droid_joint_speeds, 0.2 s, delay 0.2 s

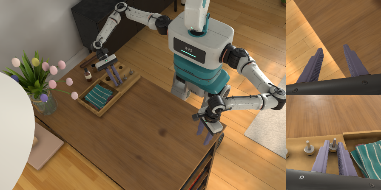R joints 72 89 -83 100 -38 62 99, 428 -309 993, 23 78 -59, 96 -28 0, 20. L joints 102 62 -85 102 97 -95 15, 480 312 1063, 15 -8 -98, -43 -90 0, 51. Torso joints 379. Base. Camera 1119 608 2344, -42 -44 -80, -63 77 -9

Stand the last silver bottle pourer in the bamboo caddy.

[0.00, 0.01, 0.00, 0.00, 0.01, 0.00, -0.01, 0.74, 0.00, 0.00, 0.00, 0.00, 0.00, 0.00, 0.00, 0.60, 0.000, 0.000, 0.000, 0.00]
